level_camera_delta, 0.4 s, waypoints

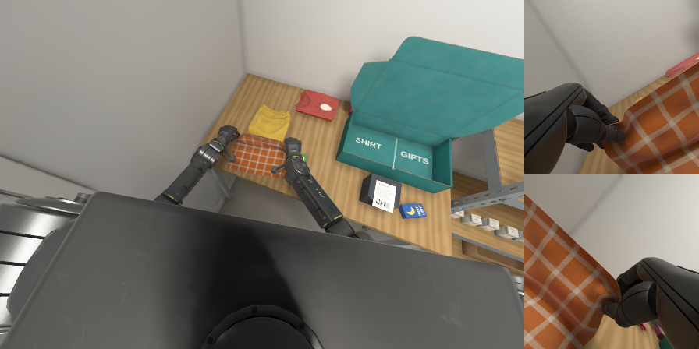R 110 650 424, 1 85 53, 1 -53 85, 0, tips 13 39 102, 17 48 105, 3 45 104, -11 42 102, -23 43 91. L -109 638 474, 32 81 49, -18 56 -81, 0, tips 13 -34 106, 18 -42 105, 7 -40 107, -10 -38 102, -23 -40 92. Base. Camera 1537, 0 91 41, 100 0 0

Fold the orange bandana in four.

R495517484504500500500t502513494i499488495m500496498l500501500 L495520481503500500500t502473489i499513494m498509495r500500500l500500500 B499500499
